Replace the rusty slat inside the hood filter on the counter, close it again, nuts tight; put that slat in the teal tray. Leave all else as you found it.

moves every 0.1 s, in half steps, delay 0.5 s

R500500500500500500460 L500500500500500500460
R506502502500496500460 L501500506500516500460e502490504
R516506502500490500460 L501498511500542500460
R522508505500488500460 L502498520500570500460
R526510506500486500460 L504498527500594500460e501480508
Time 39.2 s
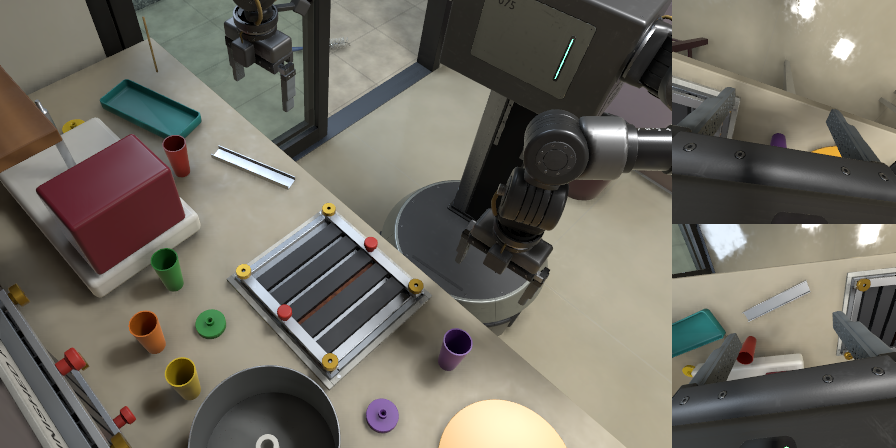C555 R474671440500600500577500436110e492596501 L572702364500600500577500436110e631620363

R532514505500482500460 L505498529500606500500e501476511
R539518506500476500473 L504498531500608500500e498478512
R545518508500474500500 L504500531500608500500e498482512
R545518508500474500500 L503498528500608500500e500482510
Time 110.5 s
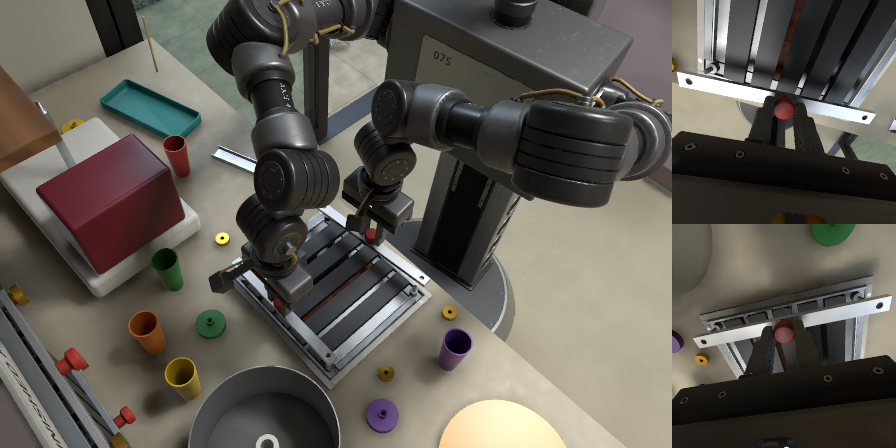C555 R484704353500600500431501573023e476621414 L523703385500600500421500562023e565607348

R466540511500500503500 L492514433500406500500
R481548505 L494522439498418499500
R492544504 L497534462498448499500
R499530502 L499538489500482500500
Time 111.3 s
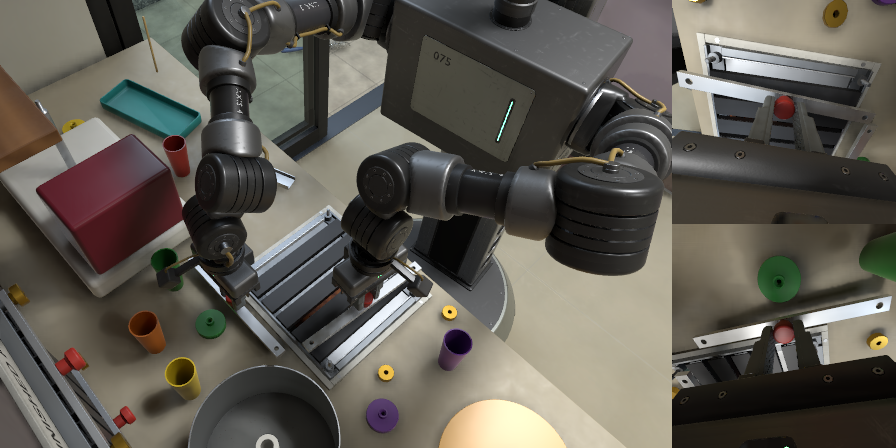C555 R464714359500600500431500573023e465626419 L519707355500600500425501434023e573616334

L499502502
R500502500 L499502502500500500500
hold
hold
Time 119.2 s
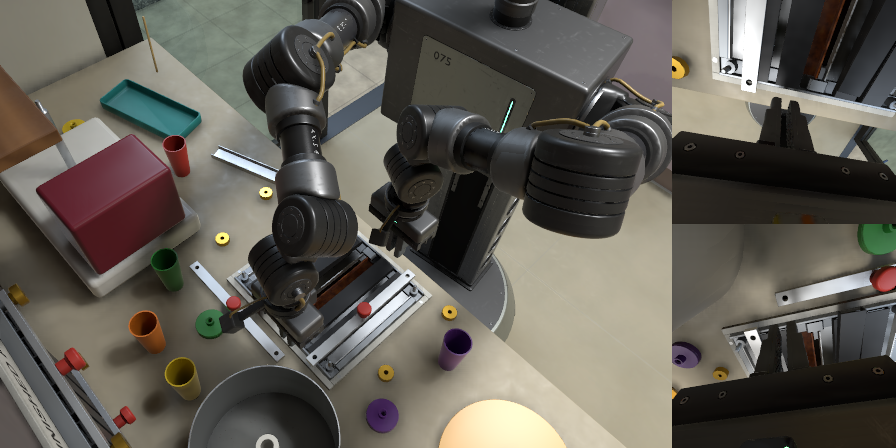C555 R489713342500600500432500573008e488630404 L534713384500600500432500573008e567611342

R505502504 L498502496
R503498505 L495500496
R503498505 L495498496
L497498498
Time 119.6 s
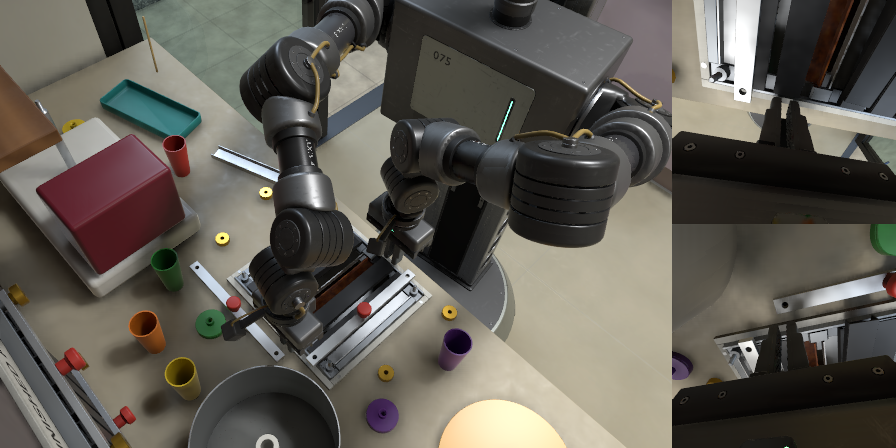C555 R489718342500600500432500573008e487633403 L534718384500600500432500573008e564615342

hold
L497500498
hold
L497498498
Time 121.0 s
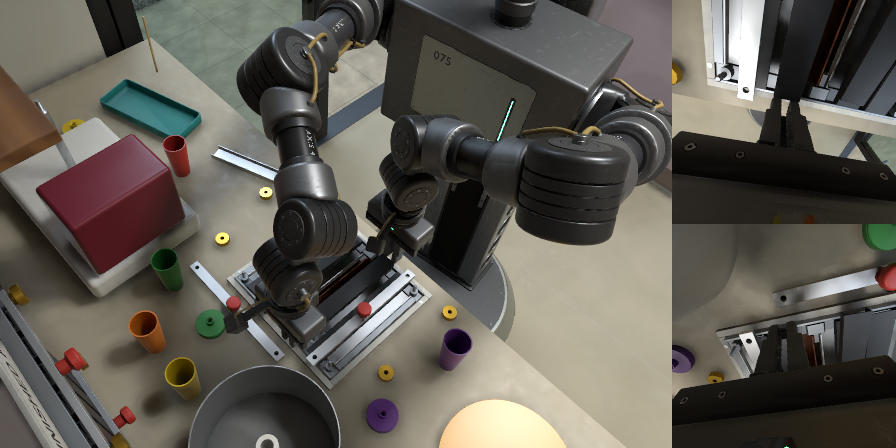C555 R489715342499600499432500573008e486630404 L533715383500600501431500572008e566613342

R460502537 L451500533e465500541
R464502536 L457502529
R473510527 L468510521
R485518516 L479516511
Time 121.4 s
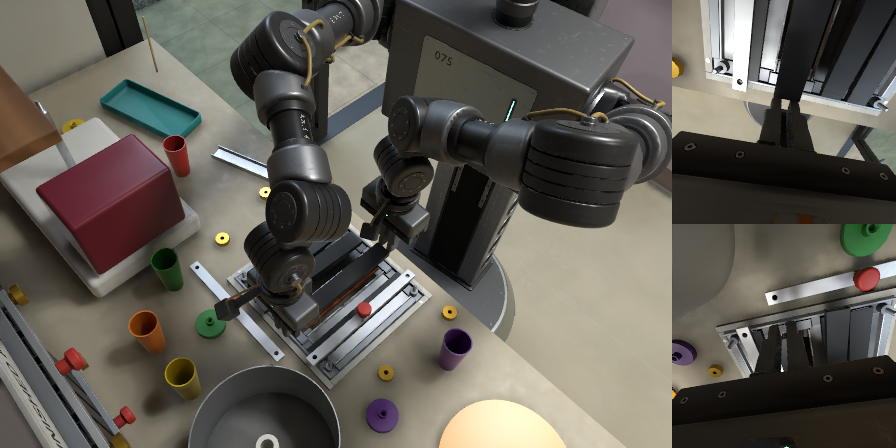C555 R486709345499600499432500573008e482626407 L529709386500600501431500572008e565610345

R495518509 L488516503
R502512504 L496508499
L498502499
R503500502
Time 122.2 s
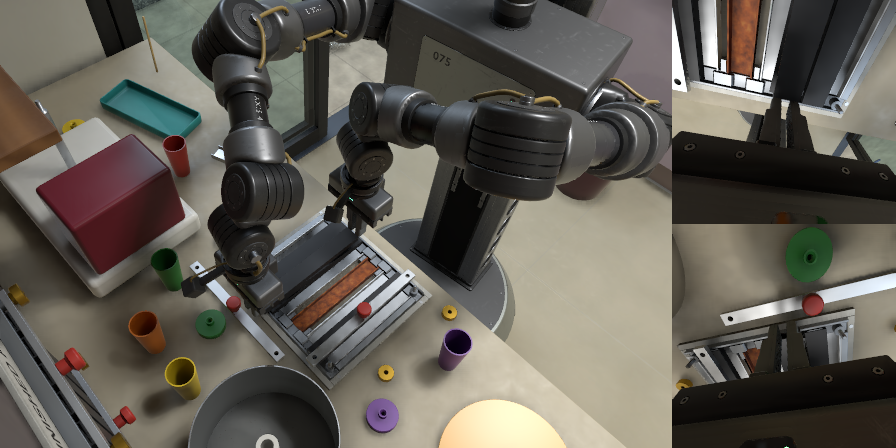C555 R473713355499600499432500573008e470626416 L517713396501600501431500572008e554613355

hold
R503488502 L503478500
R506476502 L508458493
R507470501 L529458469
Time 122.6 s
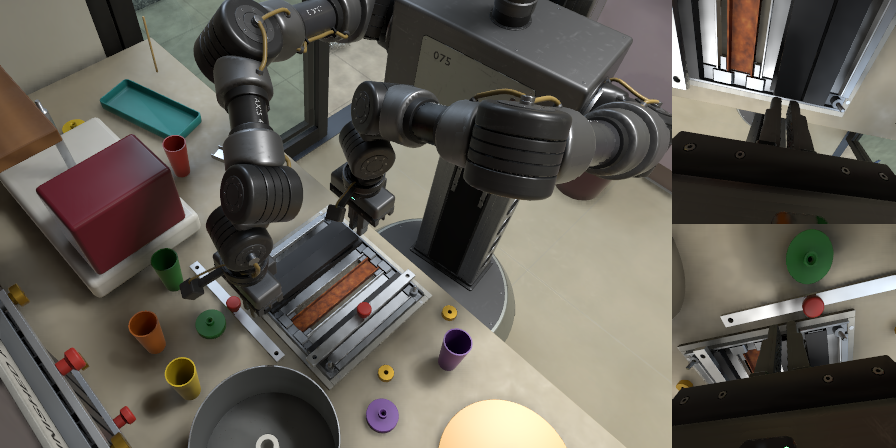C555 R473713354500600500432500573008e470627415 L518713396500600500431500572008e554613355

R512472501500500500492 L552468447
R526482503e506480505 L564476431e572474444
R542496508 L566484430e575480447
R550500514 L564486431e578486447
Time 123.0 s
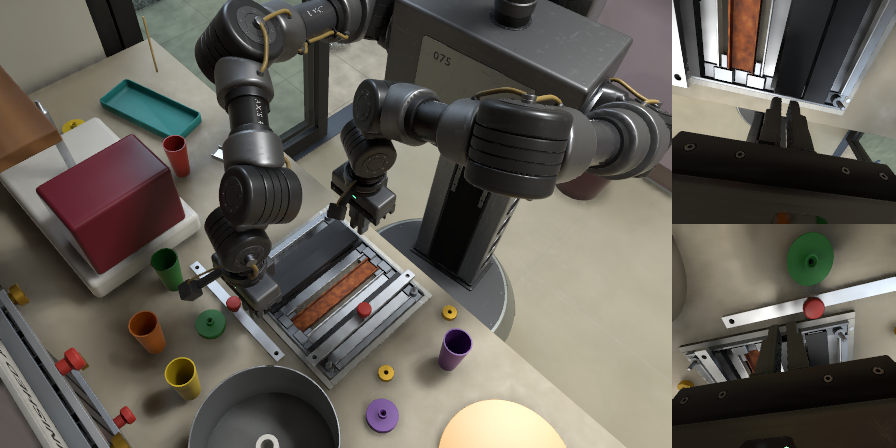C555 R473712354500600500432500573008e471626415 L518711396500600500431500572008e555612355

R550500514 L564486431
R551500512 L566484430
R553504511 L567486428
R553504511 L567486428
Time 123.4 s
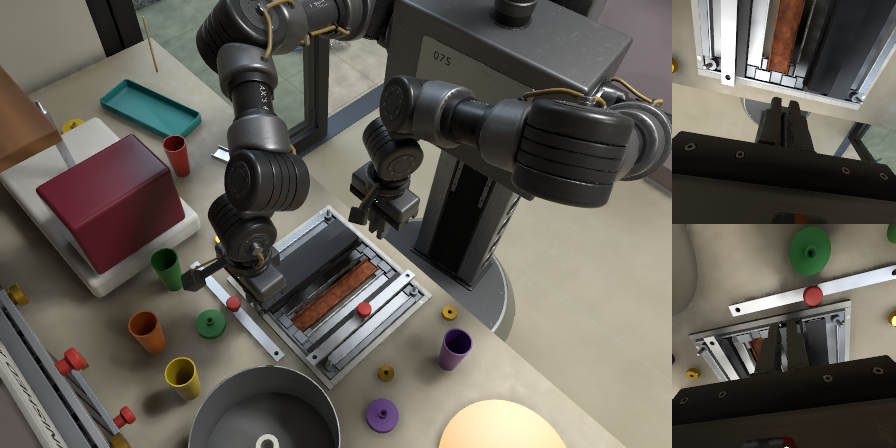C555 R476707354500600500432500573005e472622416 L528704386500600500431500572008e567606347

R550504511 L564486431e593496469
R538502510 L564484431e594496477
R527502508 L561486436
R523500506 L547490450
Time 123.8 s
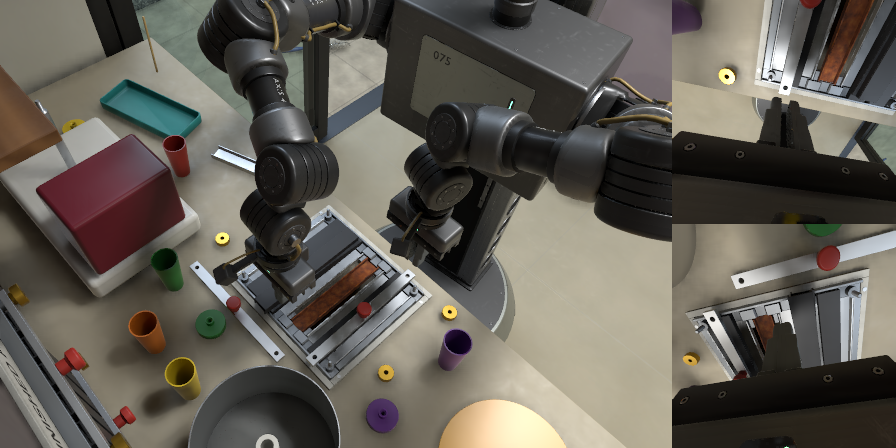C555 R487707357500600499432500573000e472621416 L542700371500600500431499572008e585604335

R522502505 L532494466
R512502504 L514496483
L504498495
hold
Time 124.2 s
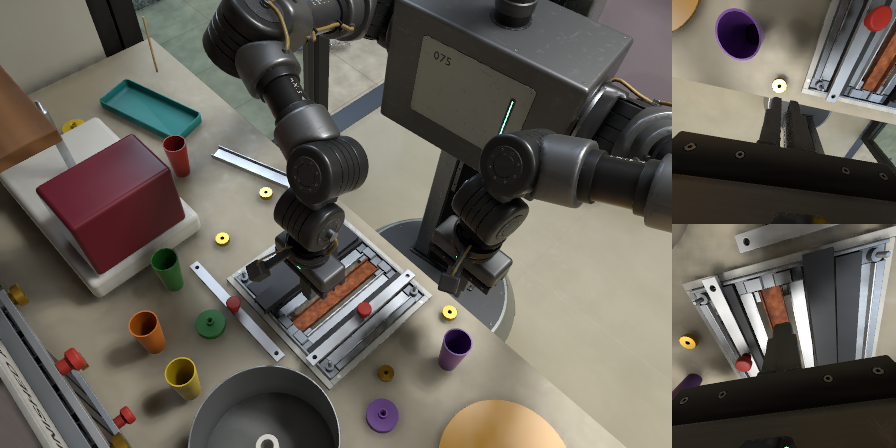C555 R497708359500600500432500573000e474621415 L556697355500600500431499572008e607604327

hold
R501524498
R501546498
R500552500
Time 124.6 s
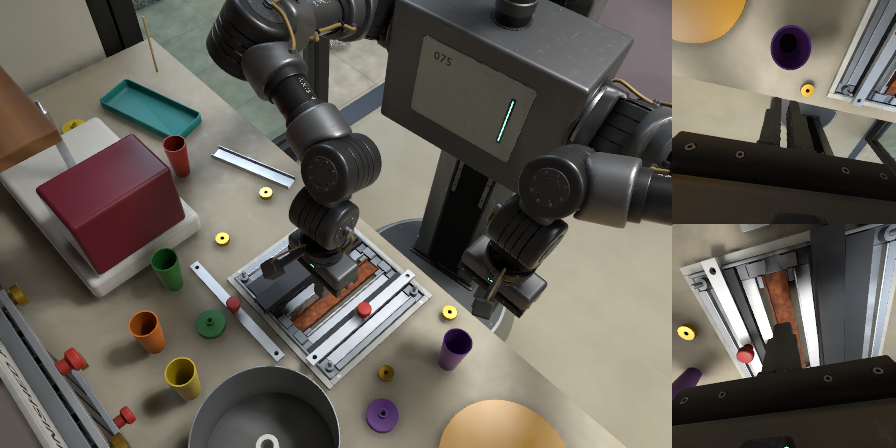C555 R501708360500600500432500573000e475621414 L564696347500600500431499572008e618605324

R499546502
R502534501
R502522501
R500510500
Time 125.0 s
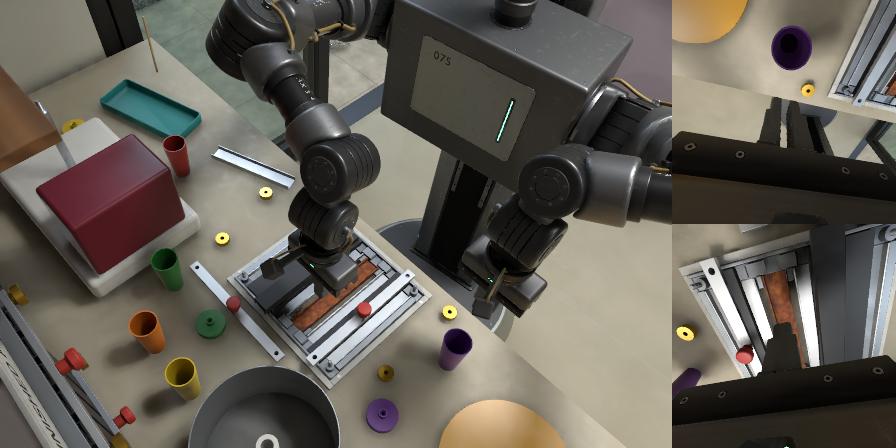C555 R501710360500600500432500573000e475622414 L564696347500600500431500572008e618605325

R500504500500500500513
R500502500
R500502500
hold
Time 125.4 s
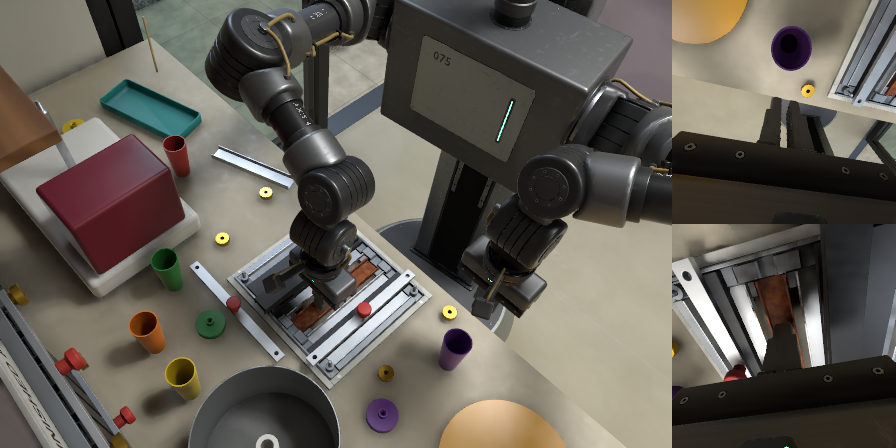C555 R501720360500600500432500573000e474629411 L564696347500600500431500572008e618605325

hold
hold
hold
R499490502
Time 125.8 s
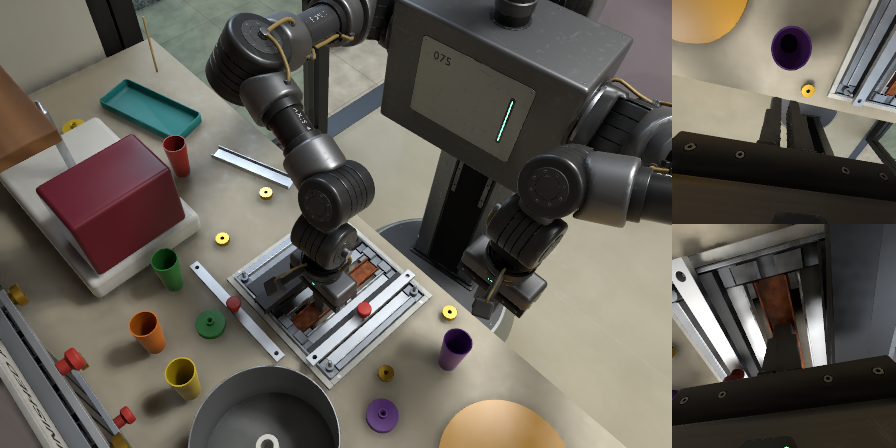C555 R502721360500600500432500573002e474630411 L564696347500600500431500572008e618605325

R499476502
R500458500
R498444503e506456515
R479440524
R457446548
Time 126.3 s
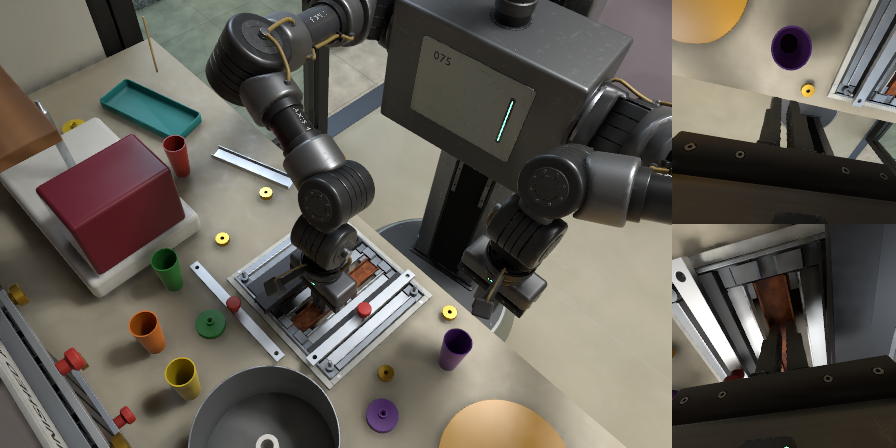C555 R502721360500600500432500573007e474630411 L564696347500600500431500572008e618605325

R439466564
R429490574
R427500577
R427500577
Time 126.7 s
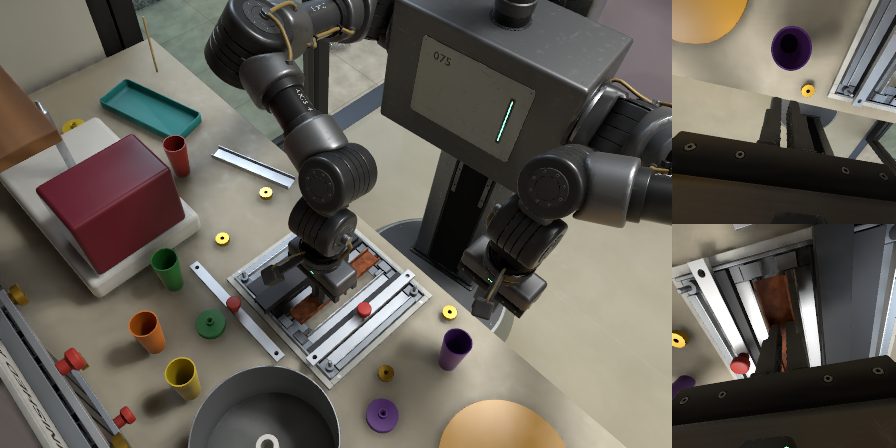C555 R501712361500600500432500573007e474624413 L564696347500600500431500572008e618605325

R427500577e443494579
R431508575
R450538554
R470570532
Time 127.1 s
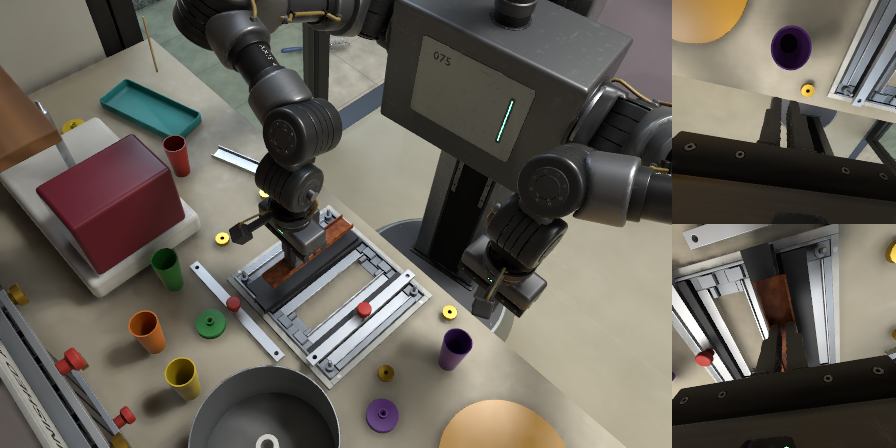C555 R487706376500600499432500573007e462618426 L564696347500600500431500572008e618605325

R486572514
R496554502
R501528498
R502512501
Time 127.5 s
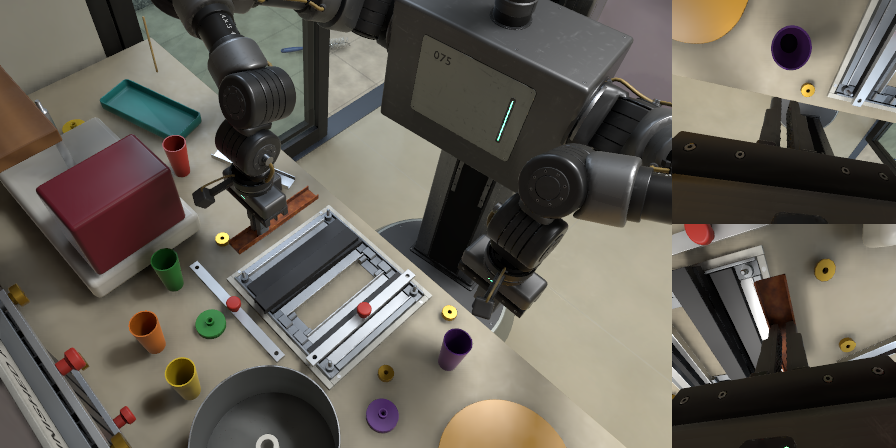C555 R472707392500600499432500573007e449618444 L564696347500600500431500572008e618605324

hold
R500502500500500500495
hold
R500502500
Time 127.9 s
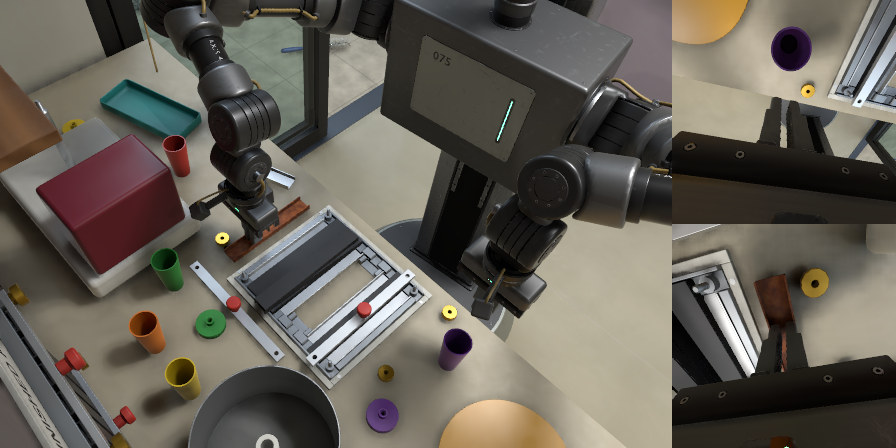C555 R469721394500600500432500573007e444627445 L564696347500600500431500572008e618605325

hold
hold
hold
hold
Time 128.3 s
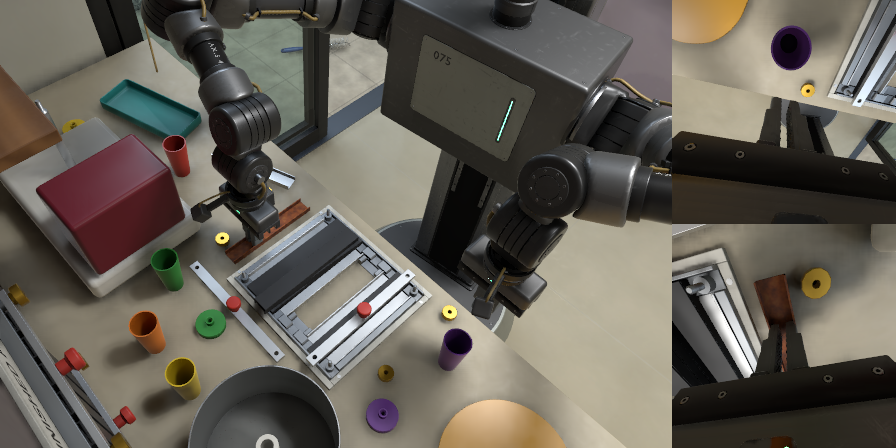C555 R469722395500600500432500573001e443629445 L564696347500600500431500572008e618605325

hold
R500476500
R500450503e507462513
R497428513500508500500e508448529
R494424531500520500500
R484450559500542500500e489460565
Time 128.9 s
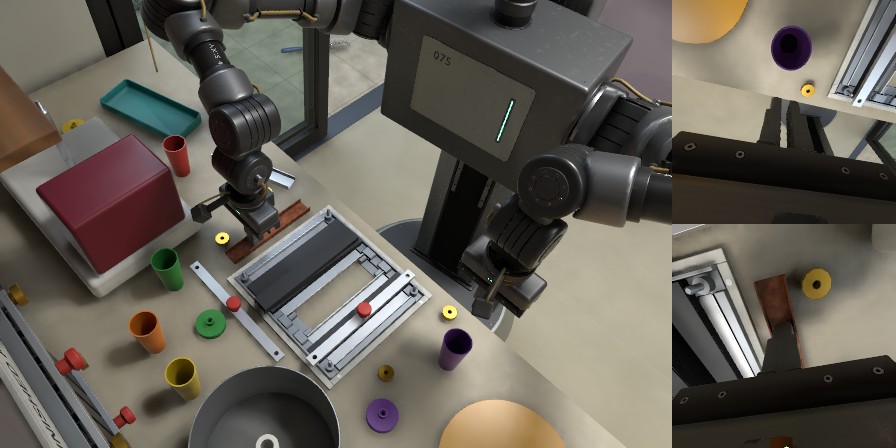C555 R469722395500600500432500573000e443629445 L564696347500600500431500572008e618605325

R476484585501560498500e480476581
R473502599501568498500e474494591
R473506599501568498500e473508593
R475506597500568500500e476514595
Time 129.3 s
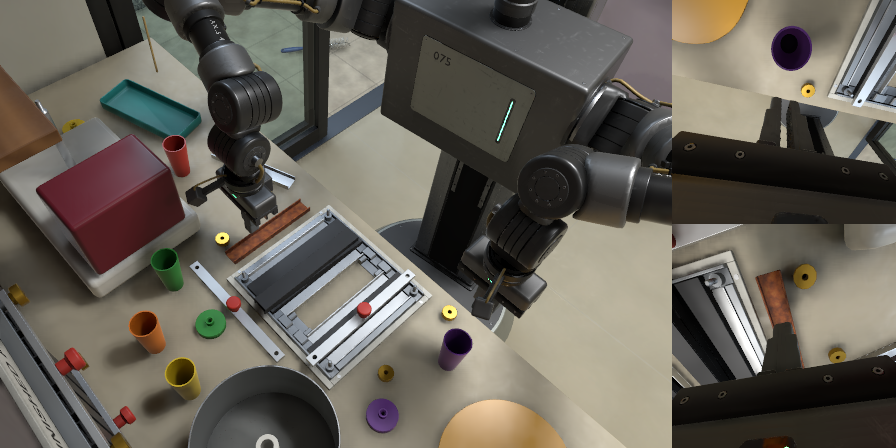C555 R469711397500600500435500576000e444622448 L564696347500600500431500572008e618605325

R476504595500568500500
R476504595503568500500
R476506588503562500500
R481506566502548501500
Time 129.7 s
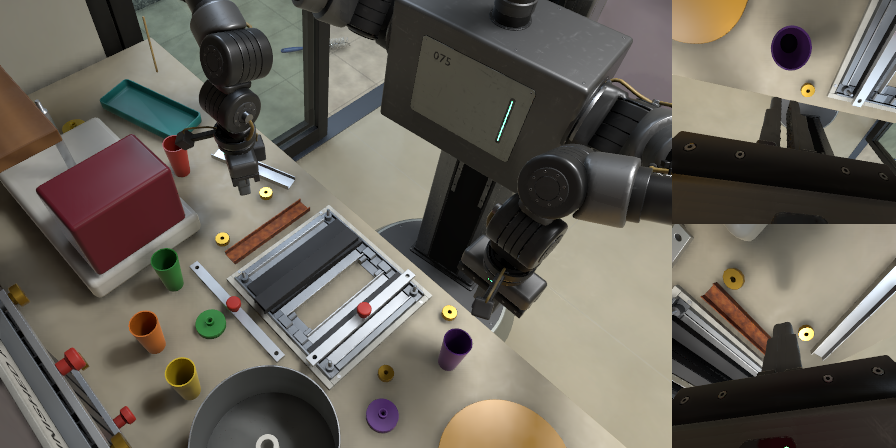C555 R463707415500600499474501597000e440617465 L564696347500600500431500572008e618605325

R488502541500532500500
R495500519501516498500
hold
hold
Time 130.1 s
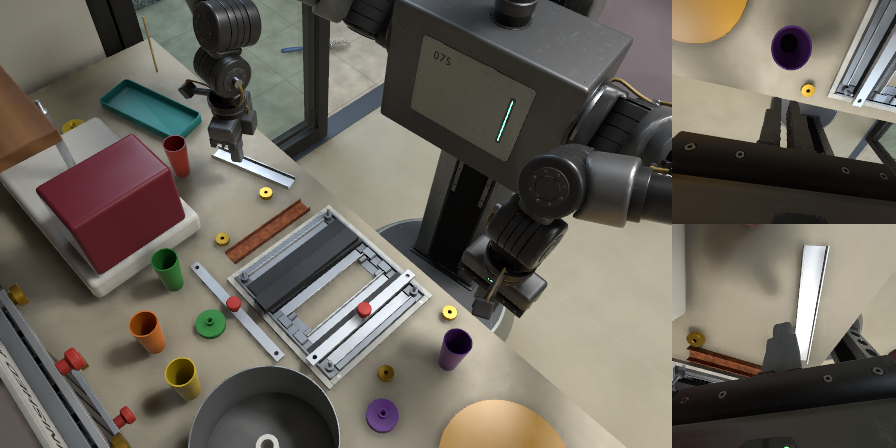C555 R458708436500600500525500597000e436621488 L564696347500600500431500572008e618605324

hold
R502524501
R502548501e493516487
R502554501e492520484
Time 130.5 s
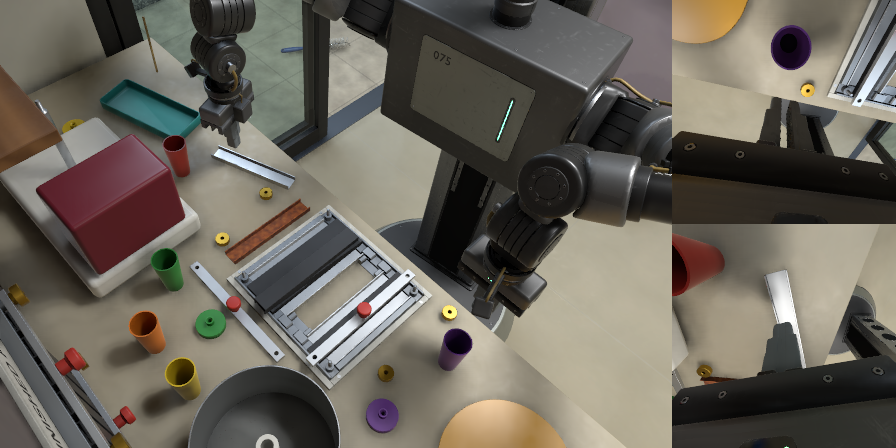C555 R456709444501600500545500589000e435624500 L564696347500600500431500572008e618605325

R503544500e491524485
R503532500
R500522500499500502500
hold
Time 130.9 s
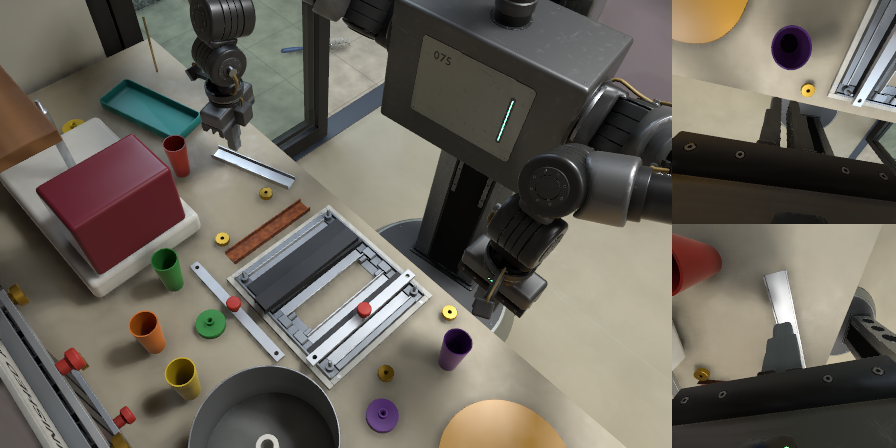C555 R456712444501600500545500589000e435625499 L564696347500600500431500572008e618605325

R500504500500500500513
hold
R500502500
hold
